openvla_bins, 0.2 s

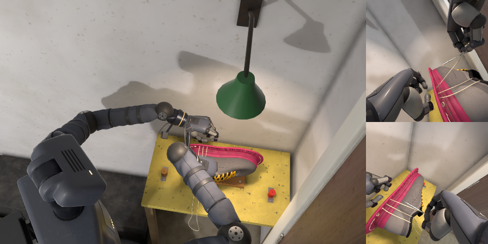R 75 175 1368, -8 36 93, 98 19 1, 0, tips 18 40 106, 19 51 108, 7 44 69, -10 41 62, -21 40 56. L 109 77 1476, 50 63 59, -83 16 54, 5, tips 17 -33 106, 18 -61 108, 6 -44 74, -10 -40 66, -22 -40 59. Base. Camera 1487, 1 -55 -83

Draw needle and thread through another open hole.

124 113 94 150 131 126 0 128 128 128 128 128 128 128 128 128 128 128 128 128 128 128 134 129 129 133 125 122 13 128 128 128 128 128 128 128 128 128 128 128 128 128 128 128 128 128 128
